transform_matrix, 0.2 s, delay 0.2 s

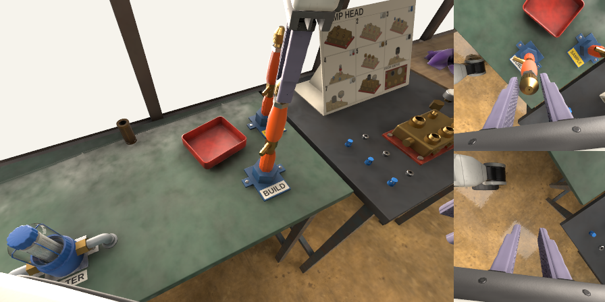R 320 -257 219, 0 0 -100, 99 -14 0, 30. L 493 -12 278, 0 1 -100, 99 11 0, 37. Base. Head 12 50. Camera 145 16 503, 63 13 -77, 21 -98 0
right matrix: 0.138 0.990 -0.001 0.320 0.990 -0.138 -0.003 -0.257 -0.003 0.000 -1.000 0.219; gripper: 0.030
left matrix: -0.113 0.994 0.001 0.493 0.994 0.112 0.006 -0.012 0.006 0.001 -1.000 0.278; gripper: 0.037
base: 0.000 0.000 0.000
head: 0.209 0.874

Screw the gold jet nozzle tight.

right matrix: 0.138 0.990 0.000 0.320 0.990 -0.138 -0.003 -0.257 -0.003 0.000 -1.000 0.219
left matrix: -0.111 0.994 0.001 0.493 0.994 0.111 0.006 -0.012 0.006 0.001 -1.000 0.278; gripper: 0.000
